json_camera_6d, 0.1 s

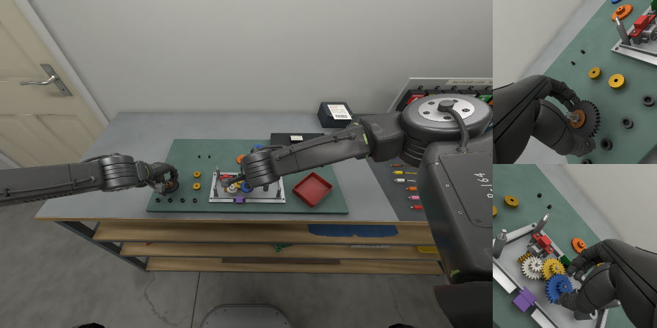R 3 53 588, 0 66 75, -16 -75 65, 26, tips 12 20 104, 20 59 105, 6 58 105, -8 34 55, -18 33 50. L -247 67 600, 0 66 75, -18 74 -65, 51, tips 12 -8 104, 20 -71 105, 6 -72 105, -9 -36 47, -18 -35 43. Base. Head 0 49. Camera 557, 0 -66 -75
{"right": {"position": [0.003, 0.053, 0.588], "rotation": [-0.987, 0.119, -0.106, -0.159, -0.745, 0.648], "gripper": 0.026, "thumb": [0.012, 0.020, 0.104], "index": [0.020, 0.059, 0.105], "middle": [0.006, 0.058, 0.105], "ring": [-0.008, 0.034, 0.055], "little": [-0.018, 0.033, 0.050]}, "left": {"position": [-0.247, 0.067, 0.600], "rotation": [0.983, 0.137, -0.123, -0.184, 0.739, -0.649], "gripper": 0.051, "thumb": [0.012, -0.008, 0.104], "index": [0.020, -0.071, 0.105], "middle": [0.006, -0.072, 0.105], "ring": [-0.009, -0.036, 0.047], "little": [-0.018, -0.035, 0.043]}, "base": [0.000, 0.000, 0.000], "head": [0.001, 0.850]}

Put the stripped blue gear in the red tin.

{"right": {"position": [0.003, 0.063, 0.599], "rotation": [-0.987, 0.119, -0.106, -0.159, -0.745, 0.647], "gripper": 0.026, "thumb": [0.012, 0.019, 0.104], "index": [0.020, 0.059, 0.105], "middle": [0.006, 0.058, 0.105], "ring": [-0.008, 0.034, 0.055], "little": [-0.018, 0.033, 0.050]}, "left": {"position": [-0.246, 0.067, 0.600], "rotation": [0.983, 0.138, -0.122, -0.184, 0.738, -0.649], "gripper": 0.037, "thumb": [0.013, -0.019, 0.103], "index": [0.019, -0.065, 0.105], "middle": [0.006, -0.067, 0.104], "ring": [-0.009, -0.036, 0.047], "little": [-0.018, -0.035, 0.043]}, "base": [0.000, 0.000, 0.000], "head": [0.000, 0.850]}
